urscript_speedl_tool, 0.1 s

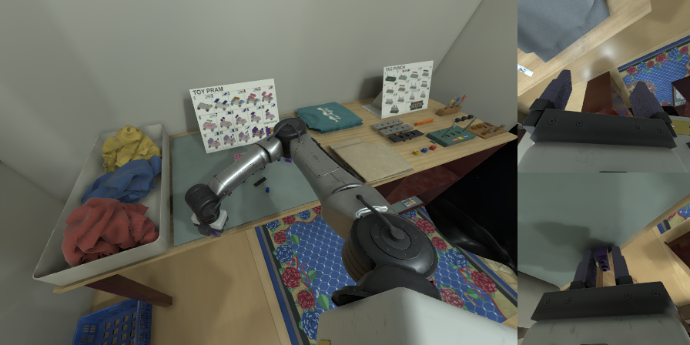R -150 566 261, 0 100 0, 97 0 -25, 27. L -354 287 -420, 0 100 0, 36 0 93, 94. Head -69 47. Camera 594, 0 73 68, 100 0 0

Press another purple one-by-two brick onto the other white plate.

speedl(in_tool([0.000, 0.000, 0.000, 0.00, 0.00, 0.00]), a=5) # right
rq_move(235) # right
speedl(in_tool([0.000, 0.000, 0.000, 0.00, 0.00, 0.00]), a=5) # left
rq_move(0) # left
set_head([0.00, 0.00])
